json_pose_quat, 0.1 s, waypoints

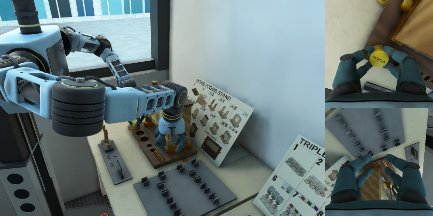R 484 -198 221, 2 17 -98, -99 11 0, 27, tips 18 -22 131, 19 22 131, -19 22 131, -19 -22 132. L 373 238 57, 11 4 -99, 75 -66 6, 17, tips 19 16 130, 19 -17 130, -19 -18 130, -19 18 130. Base. Camera 360 -822 717, 13 87 -48, 99 -15 0
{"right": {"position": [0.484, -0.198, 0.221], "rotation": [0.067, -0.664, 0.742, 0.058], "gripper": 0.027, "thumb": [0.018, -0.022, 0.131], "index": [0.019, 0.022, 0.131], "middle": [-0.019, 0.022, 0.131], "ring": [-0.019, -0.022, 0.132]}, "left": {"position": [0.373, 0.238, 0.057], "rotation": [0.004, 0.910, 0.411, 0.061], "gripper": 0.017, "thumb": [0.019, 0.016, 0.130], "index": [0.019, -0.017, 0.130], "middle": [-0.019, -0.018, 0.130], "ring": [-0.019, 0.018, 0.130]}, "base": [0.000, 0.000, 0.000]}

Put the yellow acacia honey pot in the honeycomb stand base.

{"right": {"rotation": [0.068, -0.662, 0.744, 0.057], "ring": [-0.019, -0.022, 0.131]}, "left": {"position": [0.373, 0.238, 0.055], "rotation": [0.005, 0.910, 0.411, 0.060], "gripper": 0.036, "thumb": [0.019, 0.026, 0.131], "index": [0.019, -0.026, 0.131], "middle": [-0.019, -0.027, 0.132], "ring": [-0.019, 0.026, 0.131]}, "base": [-0.001, 0.001, 0.000]}
